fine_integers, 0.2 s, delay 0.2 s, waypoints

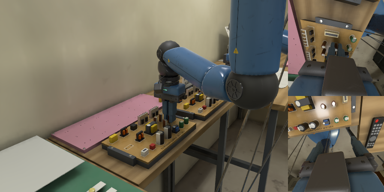R 230 -250 93, 0 0 -100, 0 -100 0, 94. L 332 88 35, 0 0 -100, -100 0 0, 11. Camera -67 723 382, 59 -74 -34, -79 -61 -4
23045,-25033,9339,31416,1,-6,9400,33169,8819,3479,22184,-22173,-6,1117

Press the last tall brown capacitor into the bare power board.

23009,-25073,9319,31412,-3,-8,9400,33138,8736,3315,22296,-22077,20,564
